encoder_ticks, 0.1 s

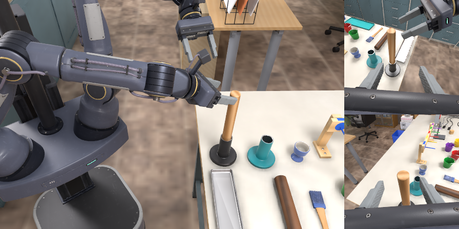R joints -63 58 -16 59 50 33 121, 404 415 311, 13 86 -50, 99 -15 0, 70. L joints 38 -20 -34 104 39 79 78, 249 468 326, 78 -26 -57, -31 -95 0, 70. Torso joints 468. Camera 814 -56 825, -58 42 -70, 58 81 0
1326,2706,1870,2722,2622,2428,3425,70,2478,1820,1665,3236,2492,2947,2930,70,468

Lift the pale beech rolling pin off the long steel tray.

1328,2719,1872,2711,2623,2425,3425,70,2478,1820,1665,3236,2493,2947,2930,70,468
